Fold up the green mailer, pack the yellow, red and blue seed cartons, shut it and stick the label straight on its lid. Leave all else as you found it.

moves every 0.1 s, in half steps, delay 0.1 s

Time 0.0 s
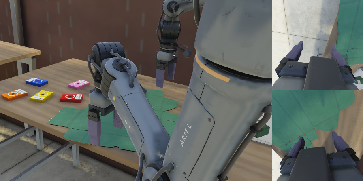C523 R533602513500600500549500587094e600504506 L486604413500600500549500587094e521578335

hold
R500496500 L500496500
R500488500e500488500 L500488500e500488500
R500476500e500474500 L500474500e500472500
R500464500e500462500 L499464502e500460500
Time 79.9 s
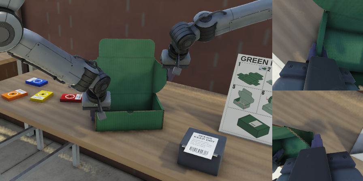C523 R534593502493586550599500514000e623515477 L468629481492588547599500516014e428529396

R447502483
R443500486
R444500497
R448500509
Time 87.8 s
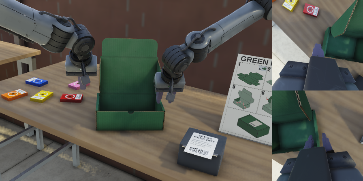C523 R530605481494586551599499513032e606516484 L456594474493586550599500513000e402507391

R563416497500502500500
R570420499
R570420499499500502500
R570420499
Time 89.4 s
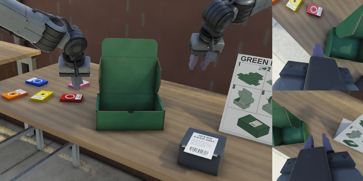C523 R555573480493586550599500513032e638495483 L453595473493586550599500514000e399503391

R480500502500494500500 L483502477500494500500 B502499484
R480500502500494500500 L481502476500494500500 B502499482
R477500505500492500500 L479500476500492500500 B502499481
R476500502500492500500 L480500472500492500500 B502498479
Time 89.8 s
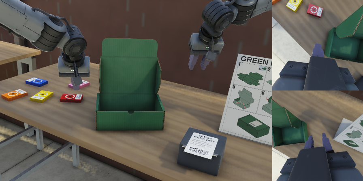C523 R555573481494586550599500513032e641498478 L452595473493586550599500514000e397500396

R474500501500492500500 L478500471500492500500 B502498478
R473500503502490501500 L478500471500490500500 B502498478
R474500501500490500500 L475500470500490500500 B502499477
R475498506500490500500 L476500471500490500500 B502499477
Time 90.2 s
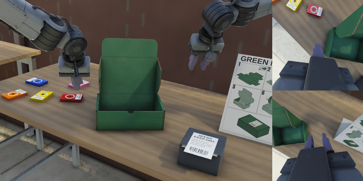C523 R555573480493586551599500513032e643501471 L453595473493586550599500514000e396497403

R475502500500492500500 L476500471500490500500 B502498477
R473500503502492501500 L478500471500492500500 B502498478
R475498504500492500500 L478500473500492500500 B502498479
R476500502500492500500 L478500471500492500500 B502499480
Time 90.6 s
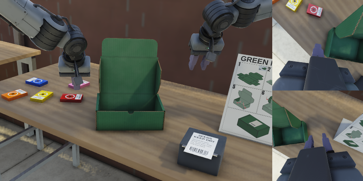C523 R555573481494586551599500513032e645504464 L453595473493586550599500514000e395493411

R479502499500492500500 L481500474500492500500 B502499481
R479498505500492500500 L482500479500494500500 B501499483
R484500503500494500500 L484500484500494500500 B501499485
R486502497500494500500 L486502480 B501499487
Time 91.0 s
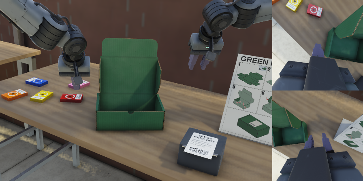C523 R555573480494586550599500513032e647508457 L452595473493586550599500514000e394491418

R488498504 L489500488500496500500 B501499490
R491500501499498502500 L493500491 B501499492
R494500500500498500500 L494502492500498500500 B501499495
L497500497 B500500497
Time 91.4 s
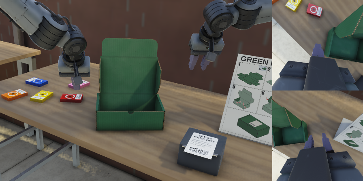C523 R555574480493586550599500513032e647509453 L453595473494586550599500513000e395489422

R497500501
R496500499499498502500 L496500494500498500500 B500500498
R494500500 L494502492 B501500495
R493500502500498500500 L493500489500496500500 B501499492
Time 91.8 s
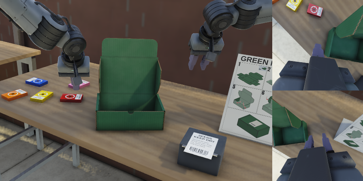C523 R555573480493586551599500513032e648509452 L453595473494586550599499514000e395489423

R487500502500496500500 L488500487 B501499489
R487500500500494500500 L489500483500496500500 B502500487
R485500501500494500500 L486500480500494500500 B502500485
R480500503500492500500 L482498479500492500500 B502499483
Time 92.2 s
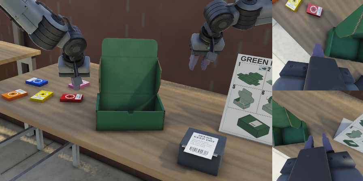C523 R555573480493586551599500513032e648511450 L453595473494586550599499514000e395488427

R479500499500492500500 L481500474500492500500 B502499481
R478500501500492500500 L482502473500492500500 B502499480
R475500504500492500500 L480500472500492500500 B502499479
R474500501500492500500 L479500469499492502500 B502499478
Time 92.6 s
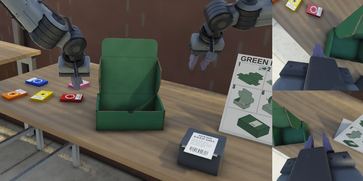C523 R555573481493586551599500513032e648513444 L453595473494586550599499514000e396487434

R477500500500490500500 L479500469500490500500e498496499 B502499477
R476500502500490500500 L478500471500490500500 B503499477
R476500502500492500500 L478500471500492500500 B503499478
R476500502500492500500 L477500469500492500500 B503499478
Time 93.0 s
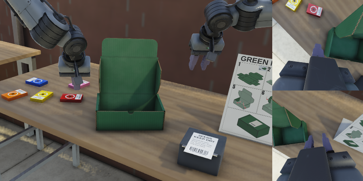C523 R555574480493586550599500513032e647516437 L453595473493587550599500514000e398486443

R477500500500492500500 L479500469500490500500 B502499478
R478498503500492500500 L480500472500490500500 B502499479
R480500502500492500500 L481500474500492500500 B502499480
R481500500500492500500 L483502477500494500500 B502499482
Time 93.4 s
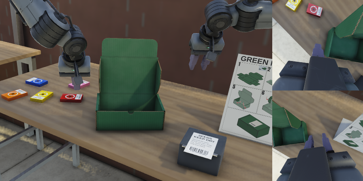C523 R555573480494586550599500513032e646518431 L453595473493587550599500514000e401485451

R482500502500492500500 L486502480500494500500 B502500484
R483500500500494500500 L486500480500494500500 B502500486
R487500502500496500500 L486498485 B501500488
R490500503 L491500488500496500500 B501499490
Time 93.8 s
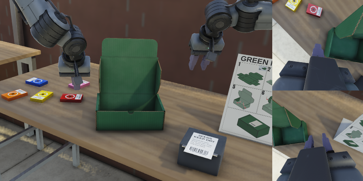C523 R555573480493586550599500513032e645520427 L453595473494587550599499513000e403486457

R492500499500498500500 L493500489 B501499493
B500500496
L498500499
R498500499
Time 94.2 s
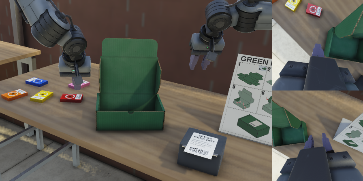C523 R555573480494586550599500512032e644521425 L453595473494587550599499513000e404485459

L500500500
hold
hold
hold
L467494529498488499500
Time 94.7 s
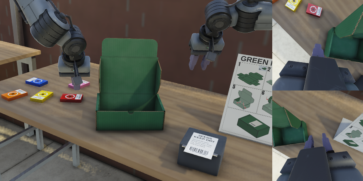C523 R555573480494586550599500512032e644521425 L453595473494587550599499513000e404485459

L433488557494476498500
L417482573495470496500
L422486570495470496540
L430492573494470498540
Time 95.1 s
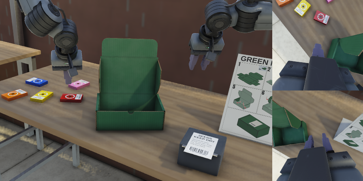C523 R555573480494586551599500512032e644520425 L441593483488588546596499527000e402473468

L434494580494470498540
L438496586496470499540
L442500586496470499540
L447502585496470499540
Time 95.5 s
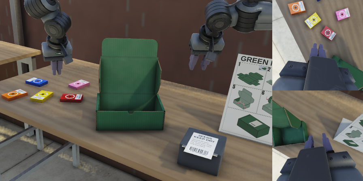C523 R555573480494586550599500512032e644520425 L425592503479589540586498550022e404458478

L446502587496470501540
L444504586497468501530
L446504587499468502500
L447504585499470502500
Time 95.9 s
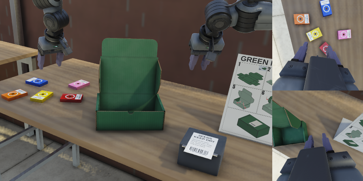C523 R555573480494586550599500512032e644521425 L414592520471590533574499567072e404459478

L446504587499472502500
L445504589499472502500
L448502588501470503500
L448502588502470505500
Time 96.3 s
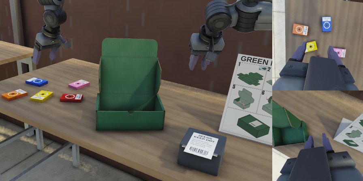C523 R555573480494586550599500512032e644521425 L402593540464590526558500582074e406471479

L445504589502472505500
L446504587501484503500
L450502582
L469500551
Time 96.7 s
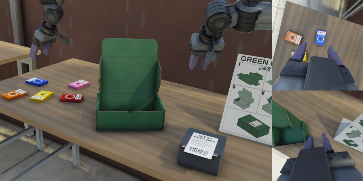C523 R555573480494586550599500512032e644521425 L390594559458589519541500591074e415487485

L490500518
hold
hold
hold
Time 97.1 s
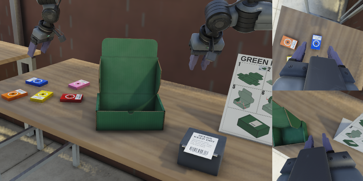C523 R555573480494586550599500512032e644521425 L386594566457588519541500591074e419490489

R500508500e500508500 L500508500e501504504
R500522500e500522500 L500522500e501520504
R500536500e501534503 L500536500e502536501
R500548500e503534510 L500548500e506546502
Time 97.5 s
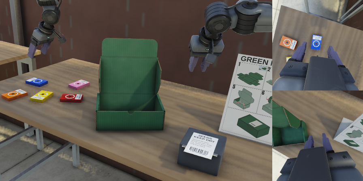C523 R555576480494586550599500512032e644522425 L386596566457588519541500591074e419492490

R500548500e503534510 L500548500e506546502
R500542500e501538504 L500542500e502542501
R499540497e500540500 L498540499e500540500
R500540500e500540500 L498538499e500540500
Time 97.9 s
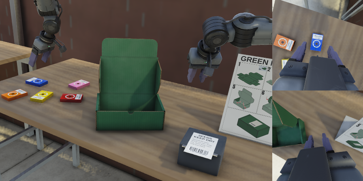C523 R555586480494586550599500512032e644530427 L386606566457588519541500591074e420502490

R500540500e500540500 L502538501e499538502
R500536500e499542497 L501536503e499538502
R501538498e499542497 L499538502e500540500
R500534500e498544493 L498534499e496536499
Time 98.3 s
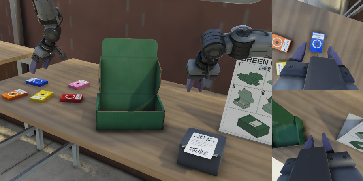C523 R555595480494586550599500512032e644539427 L386615566457588519541500591074e420511490

R500522500e496542486 L501522498e492526497
Re498522489
hold
hold
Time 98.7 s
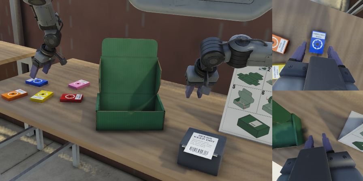C523 R555600480494586550599500512032e644547424 L386620566457588520541500591074e419516489

hold
L500502500
L500508500
L501524503
